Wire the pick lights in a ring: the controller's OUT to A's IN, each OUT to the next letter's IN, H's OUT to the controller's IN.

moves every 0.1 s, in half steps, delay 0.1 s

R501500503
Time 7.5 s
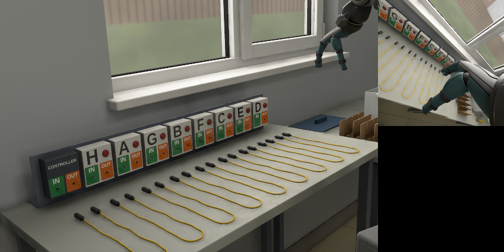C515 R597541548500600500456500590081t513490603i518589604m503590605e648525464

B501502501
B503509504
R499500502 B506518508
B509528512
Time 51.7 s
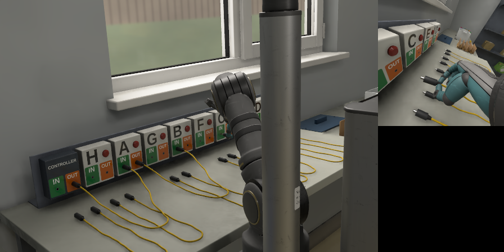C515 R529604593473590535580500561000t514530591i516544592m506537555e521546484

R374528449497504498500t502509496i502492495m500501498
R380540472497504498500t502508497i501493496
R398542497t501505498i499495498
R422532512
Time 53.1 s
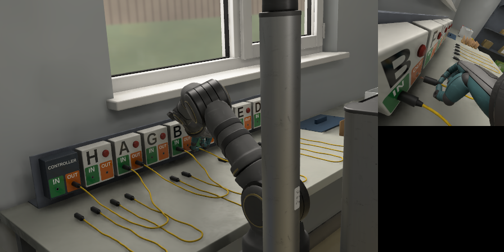C515 R502611588476591533581500559000t514530591i516544592m506538552e507549480

hold
hold
hold
hold
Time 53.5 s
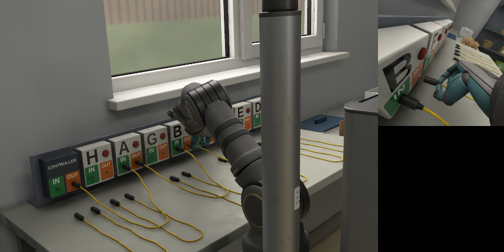C515 R502611588476591533581500559000t514530591i516544592m506538552e507549480

R500498504
R497498508
R495498508
R492500509
R489502507
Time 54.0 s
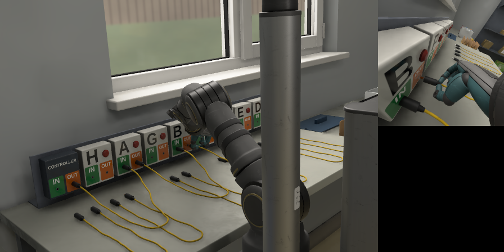C515 R502610589476591533581500559000t514530591i516544592m506538552e507550481

R486504508
R483502508
R479502511
R477500514t502507497i501493496
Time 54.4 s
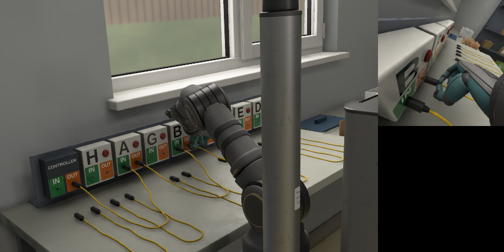C515 R500611590476591533581500559000t513530590i516544592m506538552e507552482

R473500516t503508497i502492496
Rt503509496i502491495
Rt503509496i502489494
Rt504509496i500487492
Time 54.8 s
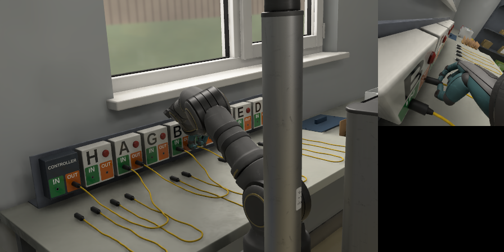C515 R499611592476591533581500558000t512532589i517546593m506538552e506554484

R481502507i502487492
hold
hold
hold
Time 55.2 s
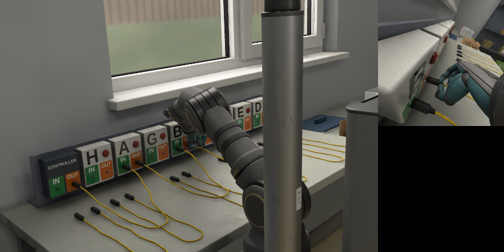C515 R498611592476591533581500558000t511532589i515546593m506538552e506554484

hold
hold
R493500500t504508497i502489493m500499501
R499500494t504501499i501497496m500499504
R503498492t503494501i499506498m499500506
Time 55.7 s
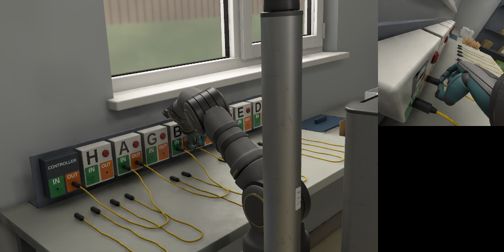C515 R498611592476591533581500558000t512532589i516546593m506538553e506554484

R505496489t502491502i498509499m499499509
R512480481t502490503i498510500
R512464470t501494501i499506500m500499503
R501456442i500502500m500500501
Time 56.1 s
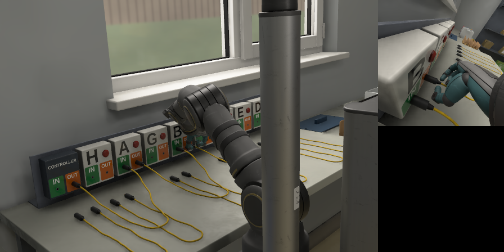C515 R499610590476591533581500559010t514524591i514555592m505536562e506552482

R483460414502502501500t500500499
R461472388
R449484374502504501500
R441494369
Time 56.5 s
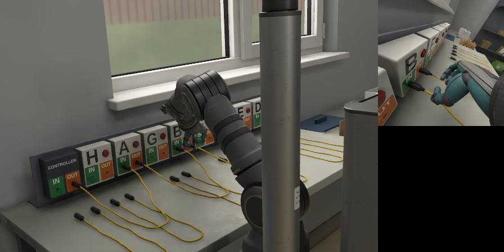C515 R496604577475591535581500559011t514523590i515556592m505536562e506543472

R437498366501504503500
R437500366501504503500
R437500366
R438500369502504501500e527466430
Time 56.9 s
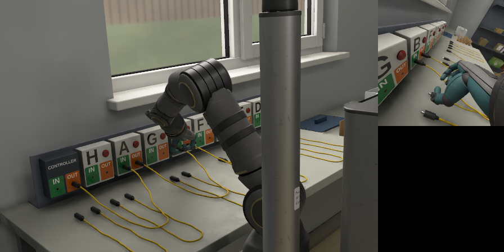C515 R487603557475590536582500557011t514523590i515556592m505536562e505535457

R439500375502504501500
R448500392
R456500411502504501500
R472500443
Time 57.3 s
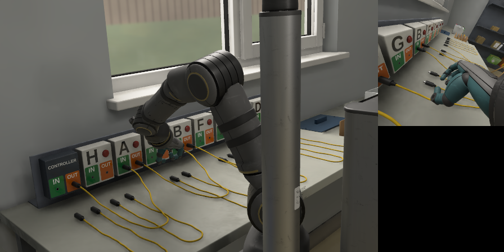C515 R478603539475589537583500556011t514523590i515556592m505536562e509530447

hold
hold
hold
hold
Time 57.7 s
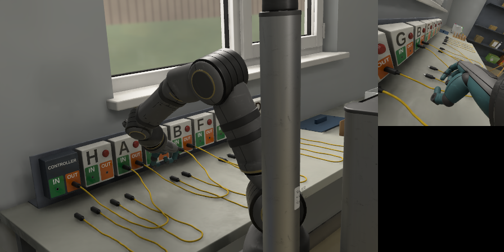C515 R475603533475589538584500555011t514523590i515556592m505536562e511529444

hold
B500495500
B500487500
B500477500
B500468499
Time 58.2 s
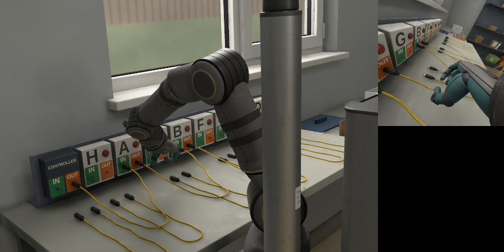C515 R476603534475589538584500555011t514523590i515556592m505536562e513529446

B500459499
B500451499
B500444499
B500438499
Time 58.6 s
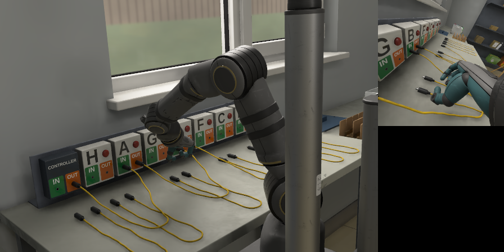C515 R488603546475589538584500555011t514523590i515556592m505536562e524529457

B500433499
B500429499
B499426499
B499425499
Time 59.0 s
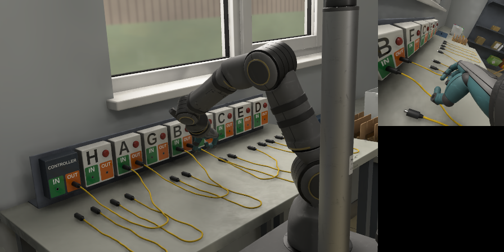C515 R510603567475589538584500554011t514523590i515556592m505536562e549529481

B500426498
B500428498
B500431499
R500498500 B500435499
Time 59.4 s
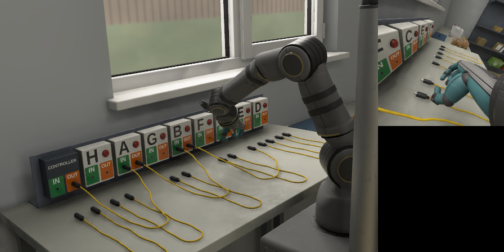C515 R530603586475589538584500554011t514523590i515556592m505536562e565529496

B500440499
B500447499
B500455499
B500463499
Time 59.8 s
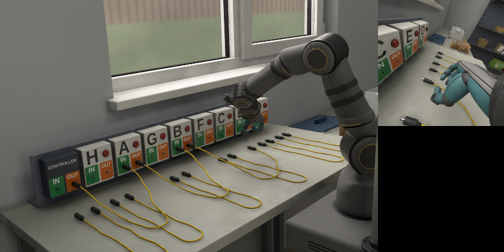C515 R549603603475589538584500554011t514523590i515556592m505536562e583529514

B500472500
B500481500
B500491500
hold
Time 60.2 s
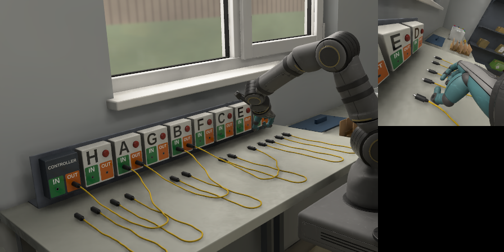C515 R558603612475589538584500554011t514523590i515556592m505536562e592529522

hold
hold
hold
R493526500
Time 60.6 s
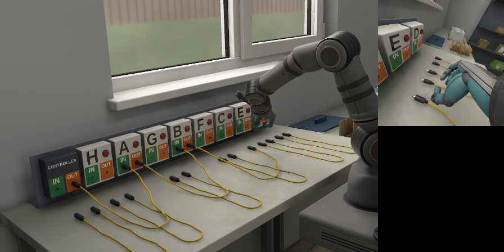C515 R558603612475589538584500554011t514523590i515556592m505536562e593529522

R487554499500498500500
R478586498
R475600499500496500500t500503500i500497500
R478592501t500505500i500495500
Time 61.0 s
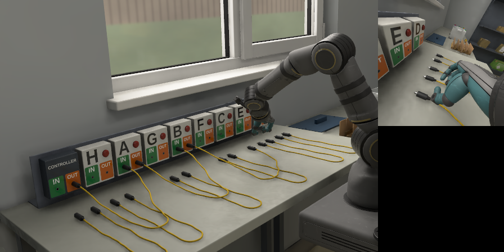C515 R556609612475589538584500554011t514523590i515556592m505536562e589531523

R485574502
R492546502i500495500
Ri500495500
Rt500501500i501495500
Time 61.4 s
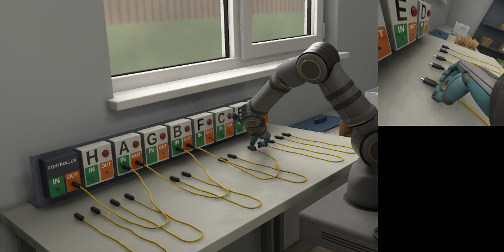C515 R553622612475589538583500555004t514527590i515552592m505536562e580536524

Rt500501500i501495500
Rt500503500i501495500
Rt500503500i500495499
Rt500500499i500499499
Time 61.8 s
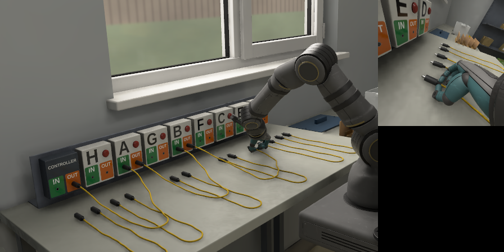C515 R553623612475589538583500555000t514529591i516546592m505536562e580537524

Rt501503498i501496497m500500499
R502498501t501509495i502491494m500500497
R502482501t501512494i502489493
R500460500t501511495i502490494m500500497
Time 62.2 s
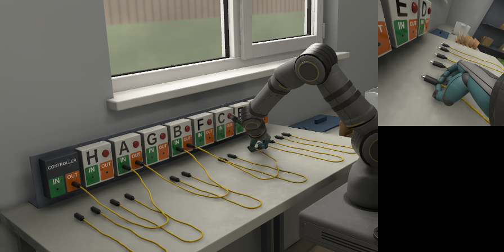C515 R553623612475589538583500555000t515530590i516544591m505536560e580536524

R497428501498498499500t501509496i501492496m500500497
R490404501t501506498i501495498
R463406499497496498500t501505498m500500497
R434428497497496498500
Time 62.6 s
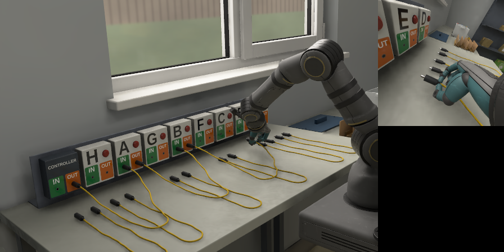C515 R553615612475589537583500556000t514530590i518544591m505537557e584533524

R410474506495496497500m500500498
R402514518495496497500m500500498
R414534530497496498500t501506497
R431532533t501507497i500493496m500501498
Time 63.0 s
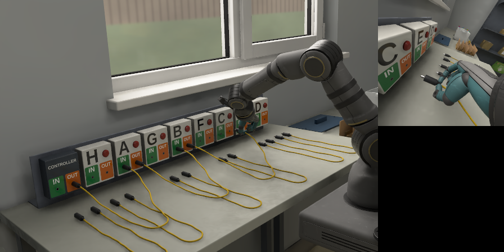C515 R542607612476590535582500557000t514530590i517544592m505537555e581536525

R458520526498496499500t501508496i500492495
R479510515t502509496i501491495
Rt502510495i502490494
Rt502507497i499494497
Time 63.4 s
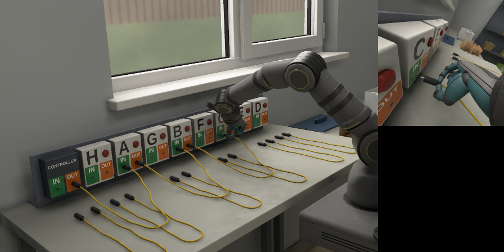C515 R533611616476591534581500559000t514530590i519543592m505538553e574542529

Rt501506498i499495498
Rt502506498i500495497
hold
hold
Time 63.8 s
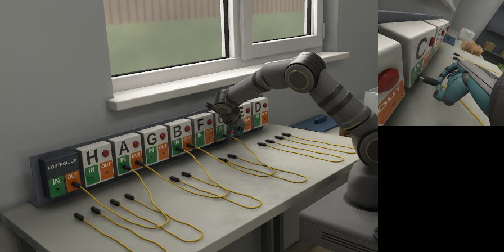C515 R533611616476591533581500559000t513530591i517544592m505538553e574542529

hold
hold
R497498505
R495496509
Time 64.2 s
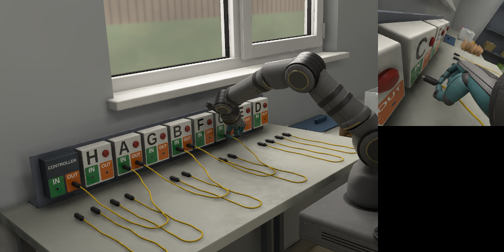C515 R533611616476591533581500559000t514530591i516544592m505538553e574542529

R493496512
R490496513
R490498513
R489496514
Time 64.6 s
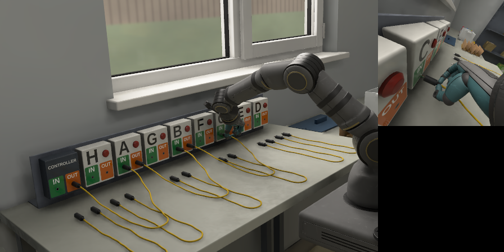C515 R532611617476591533581500559000t514530591i516544592m505538553e573543530

R488498516
R484498518t501507497
R481498519t502508496i501493496
R479498520t503509496i502491495
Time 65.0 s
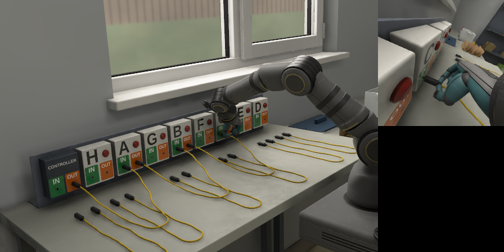C515 R530611619476591533581500559000t513530591i516544592m505538553e572545531

Rt503510495i502490494
Rt503511495i502489494
R487500511t504512494i503488493
hold
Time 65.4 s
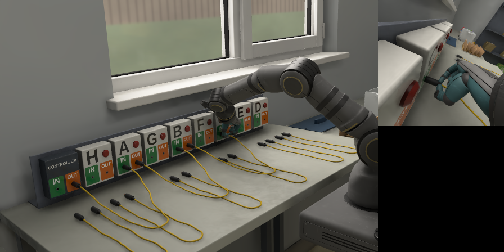C515 R529611620476591533581500558000t512530591i516545592m505538553e571546533

hold
hold
R491500506t503510495i502490494m500500501
R497500501t503503497i501498497m500498503
R501500498t502495500i499507499m500500505
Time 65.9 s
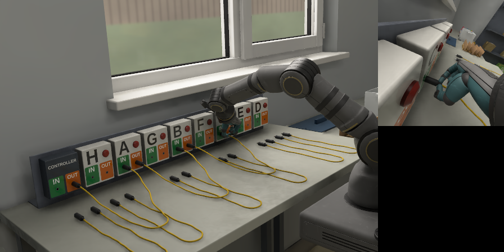C515 R529611620476591533581500558000t512531591i516545592m505538553e571546533

R505496496t502492500i499511500m500499505
R516480489t501491501i498511501m500500504
R532464486t502492501i499507501m500500502
R564460499t501498500i500502500m500500504
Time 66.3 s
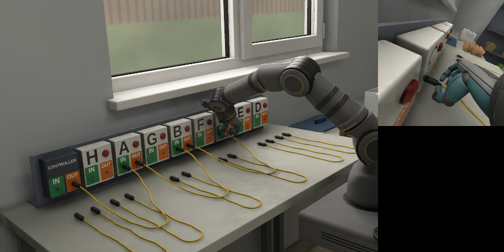C515 R529610620476591534581500559008t514525590i515554592m505536558e572545531

R597464517501500503500
R623480537t499502500
R637492548
R642500556502498501500
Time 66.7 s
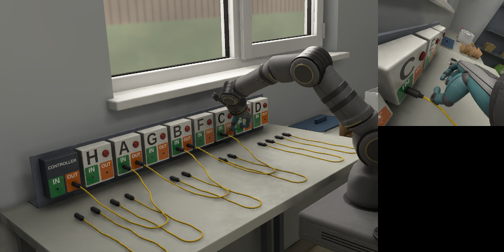C515 R544604622475591534581500559011t515523591i515556592m505536562e582536529

R645504558502498501500
R645504558503498502500
R643508557
R636522554503498502500
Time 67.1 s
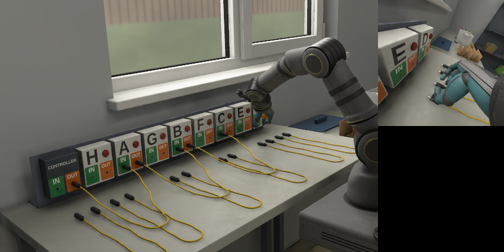C515 R563605629474590534580500560010t514523591i515556592m505536562e588533531

R621540550
R594556538
R563564524502498501500
R533550511
